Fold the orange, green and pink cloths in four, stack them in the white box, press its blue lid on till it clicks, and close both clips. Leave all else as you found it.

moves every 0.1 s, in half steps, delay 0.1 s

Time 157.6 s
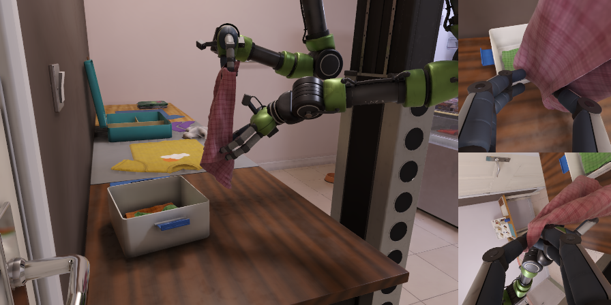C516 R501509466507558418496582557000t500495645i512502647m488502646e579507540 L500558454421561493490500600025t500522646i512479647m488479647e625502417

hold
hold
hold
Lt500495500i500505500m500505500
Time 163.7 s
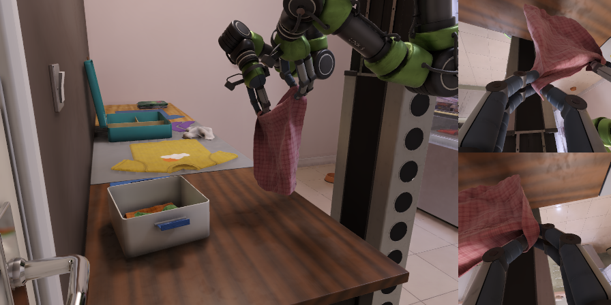C516 R527542494532594511474497597000t500495645i512502647m488502646e575507550 L542521451530589534444488582000t500506645i512498646m488497647e612508435

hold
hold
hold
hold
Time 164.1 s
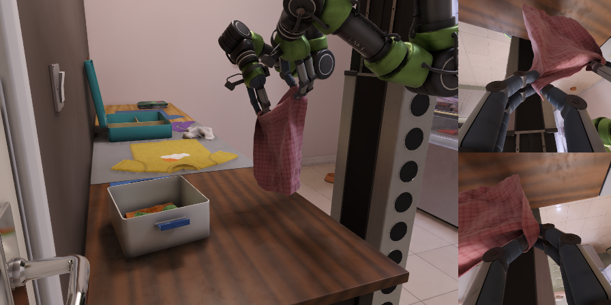C516 R527542494532594511474497597000t500495645i512502647m488502646e575507550 L542521451530589534444488582000t500506645i512498646m488497647e612508435

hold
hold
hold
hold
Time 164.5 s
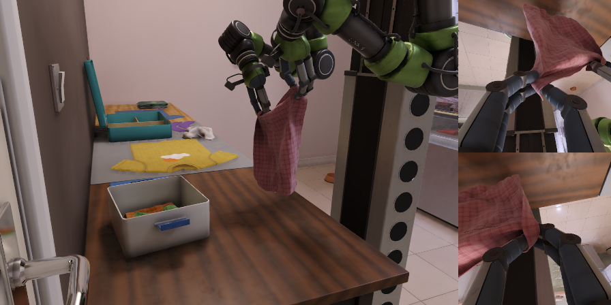C516 R527542494532594511474497597000t500495645i512502647m488502646e575507550 L542521451530589534444488582000t500506645i512498646m488497647e612508435

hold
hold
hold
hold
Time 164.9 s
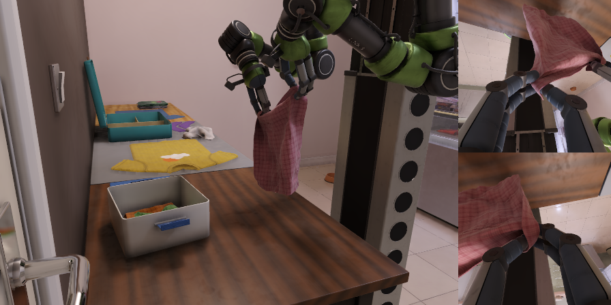C516 R527542494532594511474497597000t500495645i512502647m488502646e575507550 L542521451530589534444488582000t500506645i512498646m488497647e612508435

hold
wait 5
R519492511502502497500 L521512505497506498500
R540482520504504491500 L544528510493512493500
R569470534506506487500 L573548518486520488500
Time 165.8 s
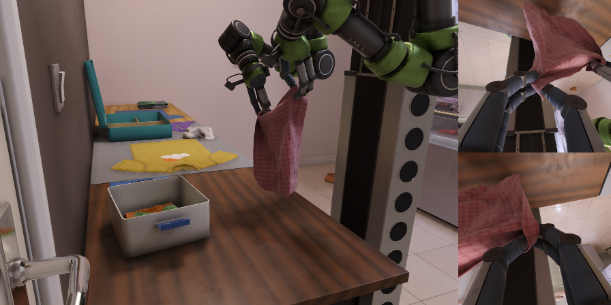C516 R528541494533594512475497597000t500495645i512502647m488502646e577507551 L543522451531589533445489583000t500506645i512498646m488497647e614507435

R589462543507506483500 L594562525484524484500
R606466550507504478500 L613564533485524483500
R615476551506500477500 L622560537491522482500
R622498549504494476500 L626552539497516483500
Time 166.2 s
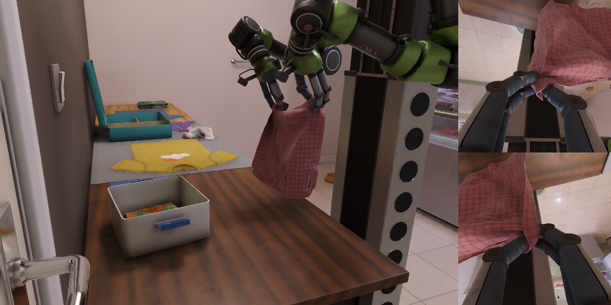C516 R542536501542590514477496597000t500495645i512502647m488502646e587501558 L559531455542588521456500590000t500506645i512498646m488497647e628502430

R615522544501490481500 L618552536501510488500
R584556530498492496500 L584568526497504501500
R545586516494498513500 L546590514493500514500
R509608504491502528500 L511608502489498527500
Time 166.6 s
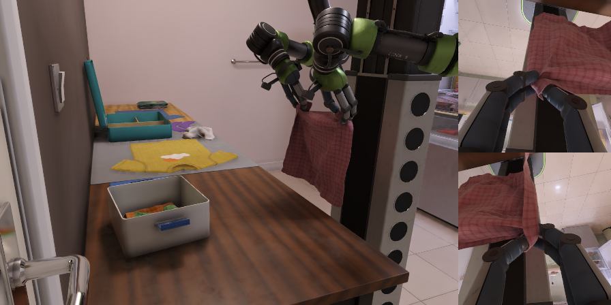C516 R560540508548586516473497596000t500495645i512502647m488502646e595492571 L576541460548586517461504592000t500506645i512498646m488497647e641492417

R487616498491502535500 L487614494486496534500
R457612488489502538500 L458610484487496537500
R432604478487502540500 L432602476486498539500
R409594470487502540500 L410594468486500539500
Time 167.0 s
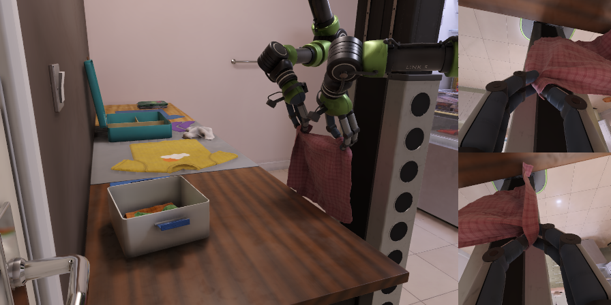C516 R557559507532594511474498597000t500495645i512502647m488502646e594490577 L573559459532594511459503591000t500505645i512498646m488497647e642490410

R397584464487500537500 L397586464487500537500
R384568460489500531500 L386568459489500531500
R377550457491500523500 L376550455491500523500
R369530455 L368528452494500515500
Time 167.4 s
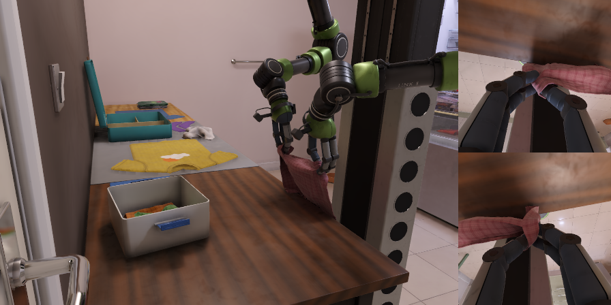C516 R540572501513599504475499597000t500495645i512501647m488502646e592496566 L556572453513599505459501591000t500506645i512498646m488497647e637496421

R363514453497500508500 L364514451
R361504452 L362504450
R361500452 L362500450
R364498451 L365498450
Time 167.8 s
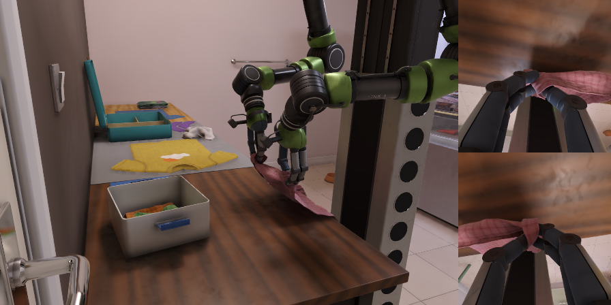C516 R518575493509600502475500597000t500495645i512501647m488502646e579506551 L534575446508600503459501591000t500506645i512498646m488497647e619506431

R372498454 L373498452
R392498463 L393498461
R418498471 L418498471
R451498484 L452498482
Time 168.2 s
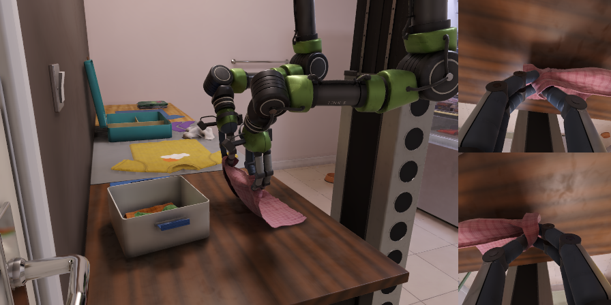C516 R498575486509600503475500597000t500495645i512501647m488502646e563511541 L514575438509600503459501591000t500505645i512498646m488497647e601511431

R478496493501500503500
hold
R502498501
hold
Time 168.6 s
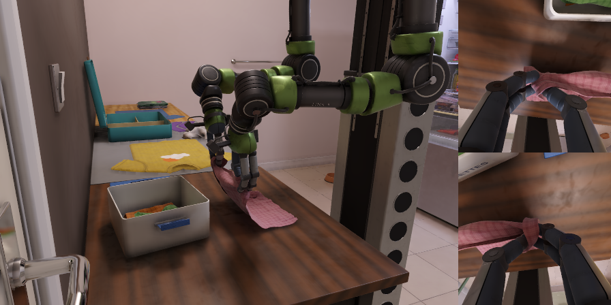C516 R493575484509600503475499597000t500495645i512501647m488502646e561511539 L510575437509600503459501591000t500505645i512498646m488497647e598511431

hold
hold
hold
hold
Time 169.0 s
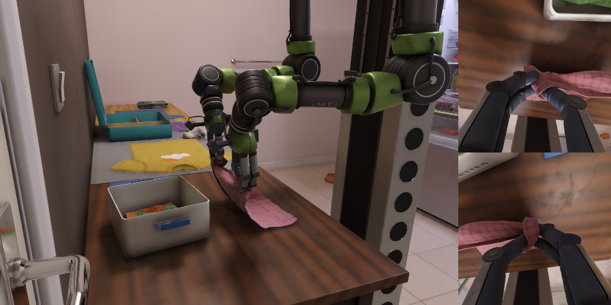C516 R493575484508600503475499597000t500495645i512501647m488502646e561511539 L510575437508600503459501591000t500505645i512498646m488497647e598511431

L502498501
hold
hold
hold
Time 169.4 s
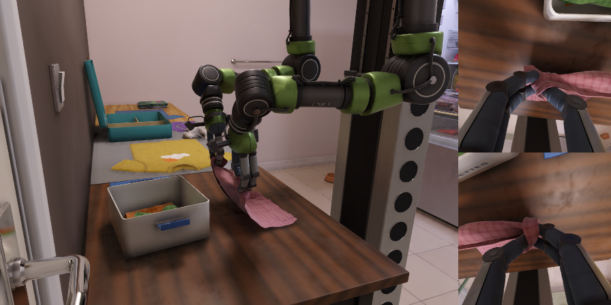C516 R493575484508600503475499597000t500495645i512501647m488502646e561511539 L510575437508600503459501591000t500505645i512498646m488497647e598511431

hold
hold
Lm500524486
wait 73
R500474500502500494500 L500474500502500497500
R498446499504500491500 L498446499504500491500
R495410497506500485500 L494410498506500485500
R492386497505502482500 L492386497506498480500
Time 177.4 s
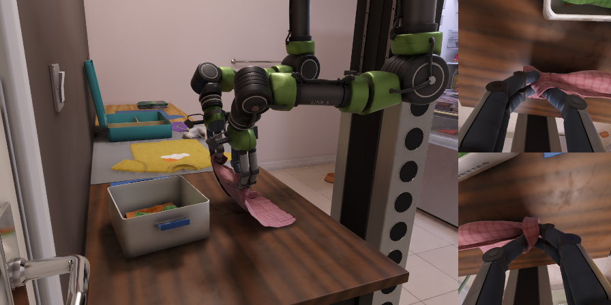C516 R493570484511599504475499597000t500495645i512501647m488502646e558512538 L510570437511599504459501591000t500505645i512498645m488498647e595512431

R486370495505504482500 L487370494508496481500
R482366495503508485500 L483366493507494486500
R477366494498512492500 L478368490507490493500
R475374495494516498500 L475374490506488499500
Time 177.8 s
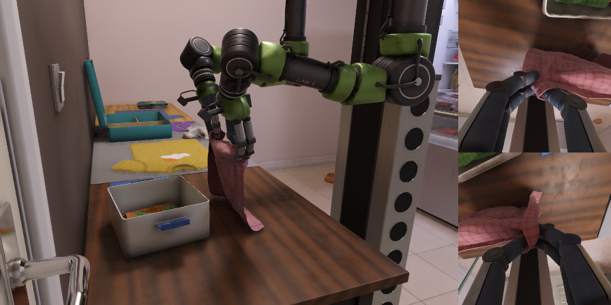C516 R490550483520598505477499597000t500495645i512501647m488502646e550512534 L507550436520598509457501590000t500505645i512498646m488498647e586512429

R476394493493514503500 L478394490504488501500
R482418495493512503500 L481416492503490502500
R488448497496508502500 L489448495
hold
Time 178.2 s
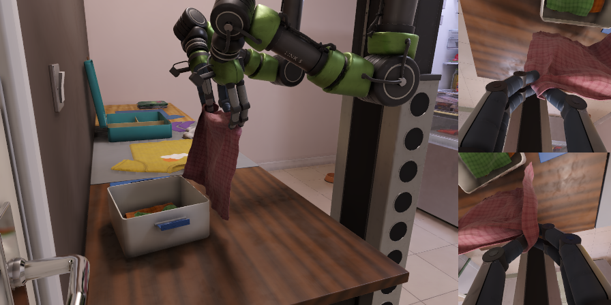C516 R487533482520598500485503599000t500495645i512501647m488502646e545512532 L503533434518598512451498587000t500505645i512498646m488498647e579512428

hold
hold
hold
hold
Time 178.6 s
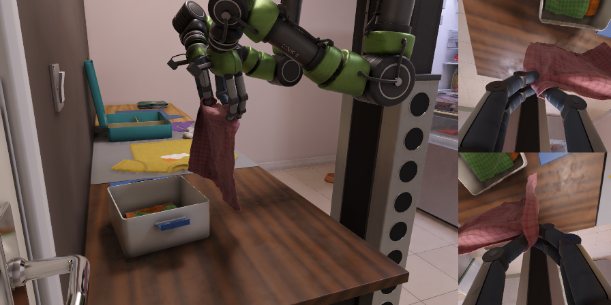C516 R486531482520598499486503599000t500495645i512501647m488502646e545512532 L503531434518598513451498587000t500505645i512498646m488498647e579512428

hold
hold
R504498501 L503498499
hold
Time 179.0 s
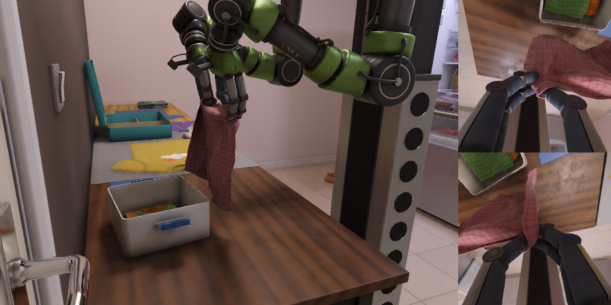C516 R486531482520598499486503599000t500495645i512501647m488502646e545512532 L503531434518598513451498587000t500505645i512498646m488498647e579512428

hold
hold
hold
hold
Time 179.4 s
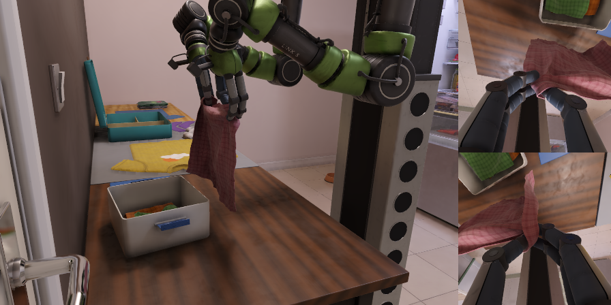C516 R486531482520598499486503599000t500495645i512501647m488502646e545512532 L503531434518598513451498587000t500505645i512498646m488498647e579512428

hold
hold
hold
hold
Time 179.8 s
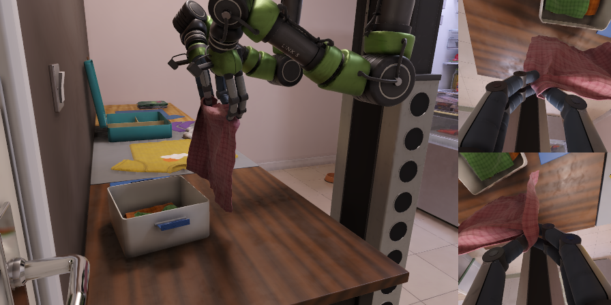C516 R486531482520598499486503599000t500495645i512501647m488502646e545512532 L503531434518597513451498587000t500505645i512498646m488497647e579512428

hold
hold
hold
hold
